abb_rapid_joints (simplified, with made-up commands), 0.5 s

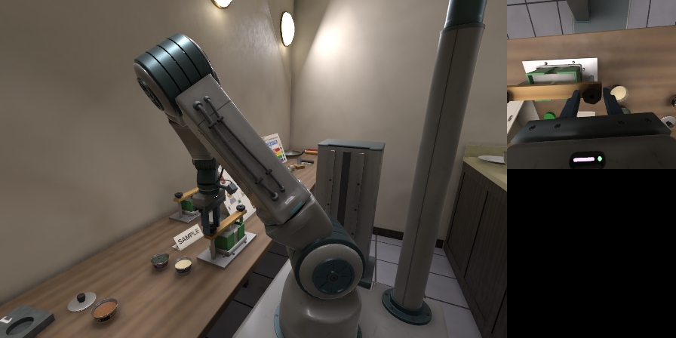R joints 57 36 -67 122 44 52 115, -79 -383 133, 0 0 -100, 100 9 0, 43. Torso joints 565. Base. Camera 435 87 516, -82 -50 -27, -52 86 -1
MoveAbsJ [57.2,36.1,-66.7,122.0,43.8,51.7,114.7], v10, fine, tool0;
g_MoveTo 43.1;
Set_torso [565.4];
Set_base [0.0,0.0,0.0];

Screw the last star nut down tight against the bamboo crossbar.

MoveAbsJ [58.7,34.0,-64.1,122.2,41.4,49.9,105.4], v30, fine, tool0;
Set_base [-0.1,0.0,0.0];
